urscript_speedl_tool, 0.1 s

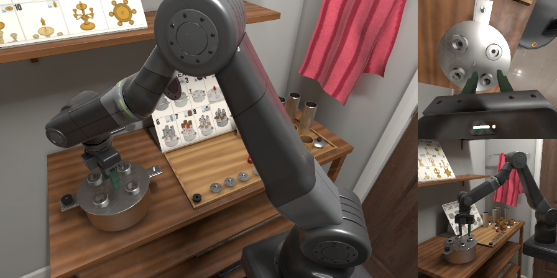R -275 536 485, 0 100 0, 73 0 -68, 43. Base. Camera 703, 0 63 78, 100 1 0

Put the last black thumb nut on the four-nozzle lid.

speedl(in_tool([0.094, 0.083, 0.012, 0.00, -0.01, -0.67]), a=5)
rq_move(155)
set_base([0.000, 0.000, 0.00])
